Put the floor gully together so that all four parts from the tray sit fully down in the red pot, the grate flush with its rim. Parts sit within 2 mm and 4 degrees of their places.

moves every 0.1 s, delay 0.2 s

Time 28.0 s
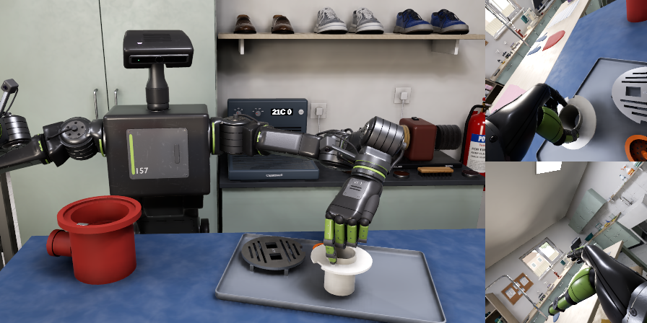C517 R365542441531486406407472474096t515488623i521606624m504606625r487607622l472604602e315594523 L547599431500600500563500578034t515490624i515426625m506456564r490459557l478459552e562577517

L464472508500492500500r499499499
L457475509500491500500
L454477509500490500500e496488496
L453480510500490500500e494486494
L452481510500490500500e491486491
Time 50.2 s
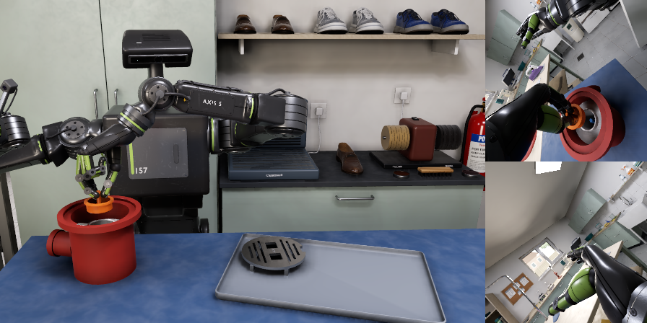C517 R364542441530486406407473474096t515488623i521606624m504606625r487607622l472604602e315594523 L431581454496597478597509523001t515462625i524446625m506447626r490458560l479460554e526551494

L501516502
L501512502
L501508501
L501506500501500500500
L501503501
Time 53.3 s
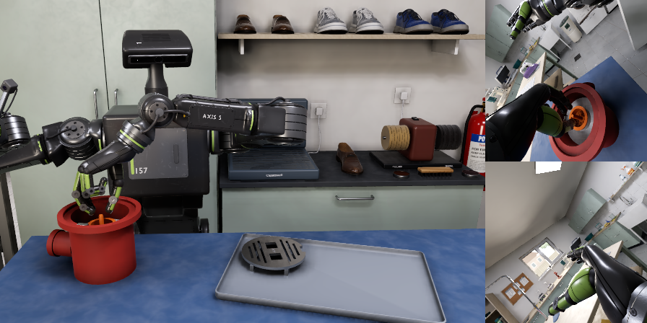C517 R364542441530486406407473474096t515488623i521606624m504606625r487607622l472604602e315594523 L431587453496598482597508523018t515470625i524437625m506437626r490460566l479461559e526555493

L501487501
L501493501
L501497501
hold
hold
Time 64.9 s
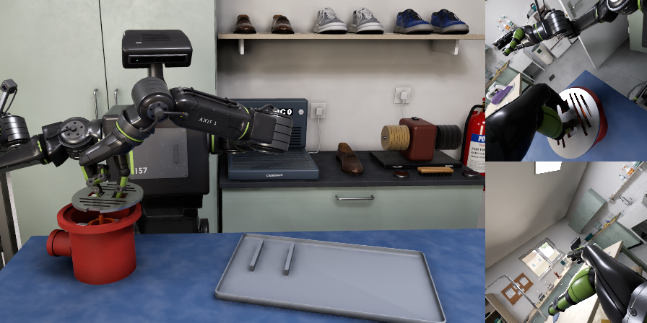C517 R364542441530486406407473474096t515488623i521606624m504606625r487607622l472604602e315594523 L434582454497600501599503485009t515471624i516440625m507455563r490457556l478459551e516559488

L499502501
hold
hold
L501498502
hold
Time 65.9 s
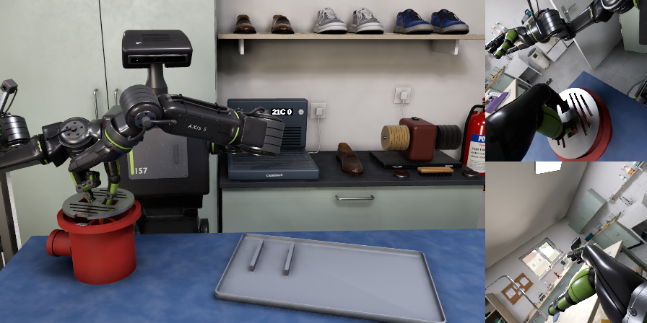C517 R364542441530486406407473474096t515488623i521606624m504606625r487607622l472604602e315594523 L430584453497600500598503479009t515471624i516440625m507455563r490457556l478459551e512560487

hold
hold
hold
L501500502499500500500
L501503503497500500500
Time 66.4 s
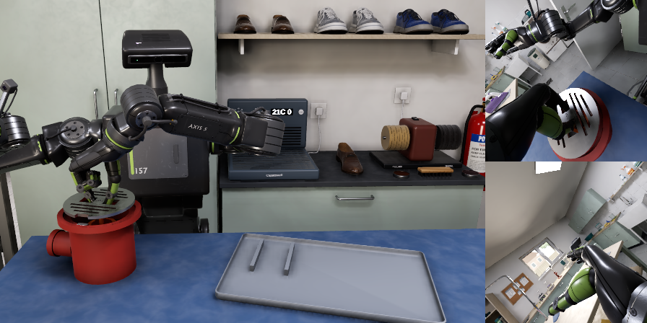C517 R364542441530486406407473474096t515488623i521606624m504606625r487607622l472604602e315594523 L431584454497600500598503479009t515471624i516440625m507455563r490457556l478459551e512560487

L501505503496500501500
L501506502496500501500
L501505501
L501504502
L501503502
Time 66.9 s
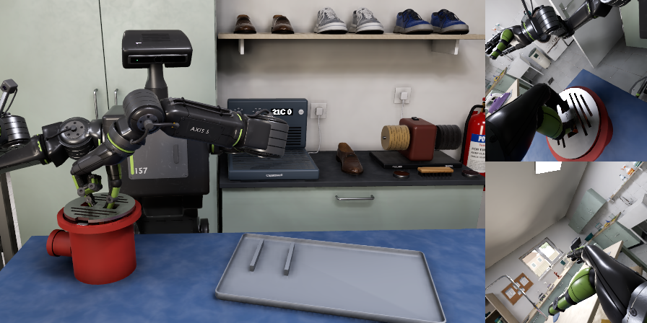C517 R364542441530486406407473474096t515488623i521606624m504606625r487607622l472604602e315594523 L431587454496600495598503479009t515471624i516440625m507455563r490457556l478459551e515561488

L501502501
L501501501
L501501501
hold
hold
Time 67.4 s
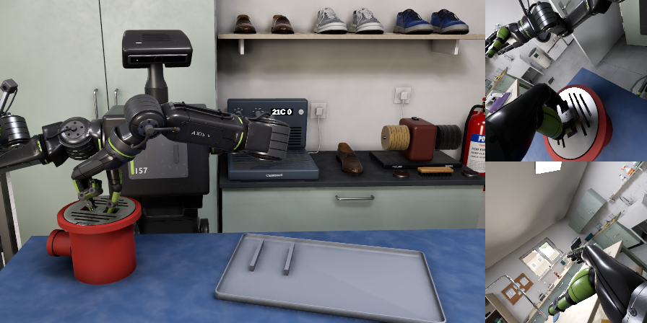C517 R364542441530486406407473474096t515488623i521606624m504606625r487607622l472604602e315594523 L431589454496600495598503479009t515471624i516440625m507455563r490457556l478459551e515562487

hold
hold
hold
L501498501
hold
hold
hold
L502499500
hold
L501499501
L501500501t502486496i502513496
hold
hold
hold
L501498501
hold
hold
hold
L501498501
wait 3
L501499501t501490498i502510497
Lt500497499i500503499
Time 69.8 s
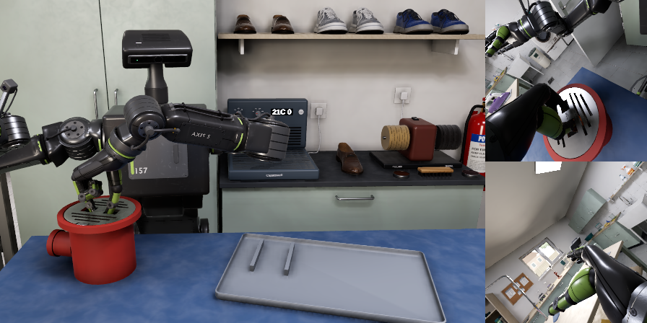C517 R364542441530486406407473474096t515488623i521606624m504606625r487607622l472604602e315594523 L431590454496600495598503479010t515472624i515439626m507455563r490457556l478459551e515563487

Lt500501500i500499500
Lt500503500i499497500
Lt500504500i500496500
Lt500503500
Lt500499500i500496500m500500502r500501502l500501501
Lt500499500m500502504r500502504l500501503
Lt500505500i500492500m500502508r500503505
Lm500502505r500501506l501501506
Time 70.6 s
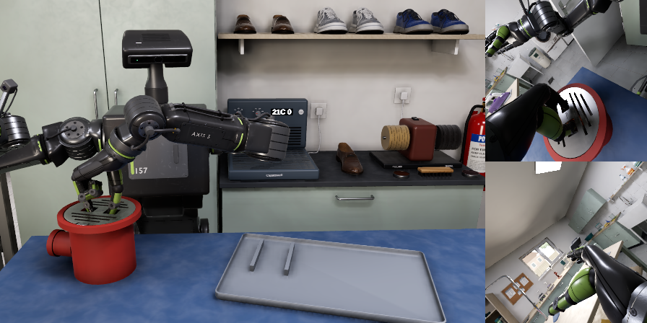C517 R364542441530486406407473474096t515488623i521606624m504606625r487607622l472604602e315594523 L431590453496600495598503479015t515475624i515433626m507455564r490457557l478459551e515563487

L501497502t500506500i500494500m500500506l501501504
L501492502t500515501i500485500r500499503l500500503
L501486502t500523501i500477500m500499503r500500502l500500502
L501479502t500520500i500479499r500500502
L503473504498500501500t500519499i500479499
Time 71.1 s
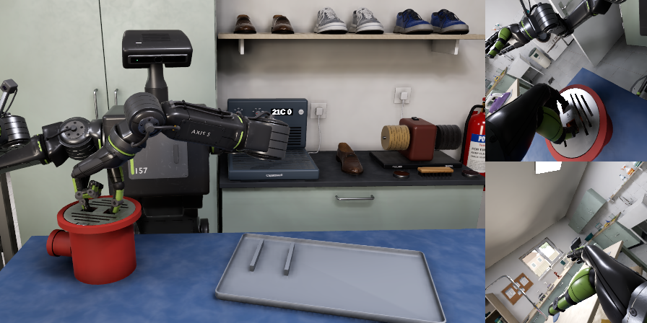C517 R364542441530486406407473474096t515488623i521606624m504606625r487607622l472604602e315594523 L431587454496600495598503479030t515484625i515422626m507457573r490459564l478460557e515562487

L507467511495499503500t500508498i500495499r500501501l500500501
L512464519491500505500t500502500i500501500e522483511
L517466527489500507500t500499500e534486516
L521472533488500507500m500500501
L522479535489500506500
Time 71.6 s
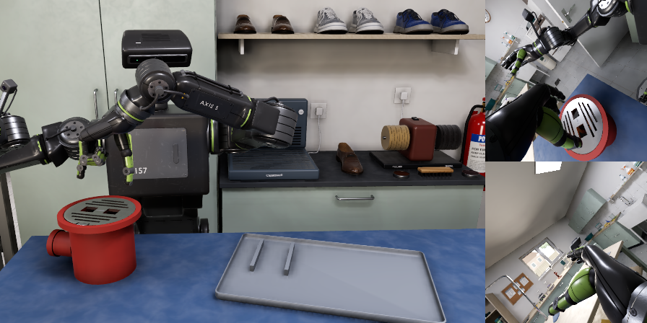C517 R364542441531486406407473474096t515488623i521606624m504606625r487607622l472604602e315594523 L434571459490598485597506479059t515504624i515403625m507456574r490460566l478461559e519555490

L521485533491500505500
L517490527494500504500
L512493520497500502500
L507496512
L504497507
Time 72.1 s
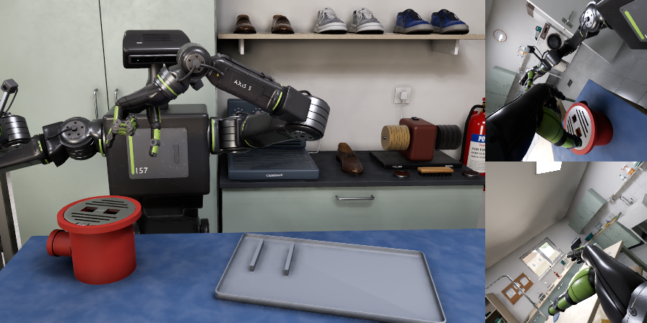C517 R364542441531486406407472474096t515488623i521606624m504606625r487607622l472604602e315594523 L444562475481593468597512478058t515503624i515404625m507457574r490460566l478461559e538553500

hold
hold
hold
hold
hold
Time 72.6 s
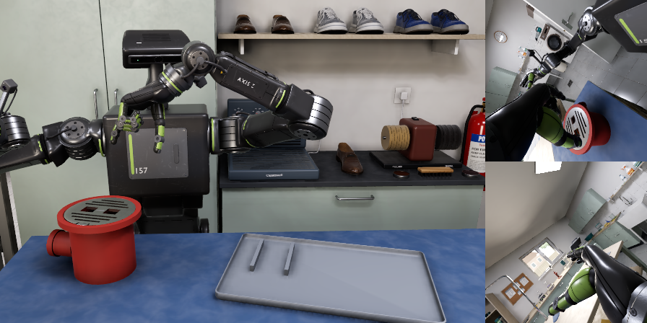C517 R364542441530486406407473474096t515488623i521606624m504606625r487607622l472604602e315594523 L445561477481593468597512477058t515503624i515404625m507457574r490460566l478461559e541553502

hold
hold
hold
hold
hold
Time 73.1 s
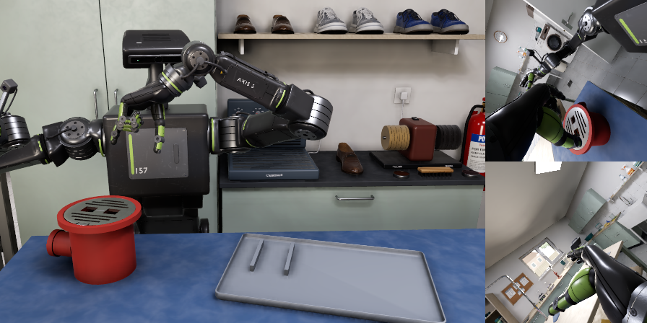C517 R364542441530486406407473474096t515488623i521606624m504606625r487607622l472604602e315594523 L445561477481593468597512477058t515503624i515404625m507457574r490460566l478461559e541553502

done
